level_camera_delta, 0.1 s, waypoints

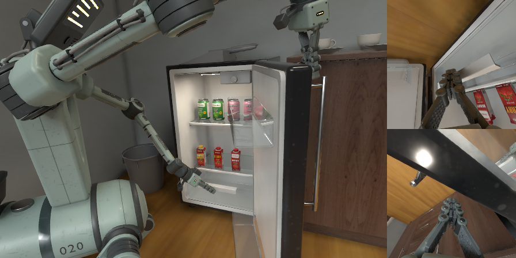R 297 59 627, 21 97 13, -24 -8 97, 0. L 42 638 1067, 67 70 23, -33 0 94, 0. Camera 827, -2 28 96, 100 8 0

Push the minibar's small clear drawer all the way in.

R500500500500500500501 L530500560501491499501
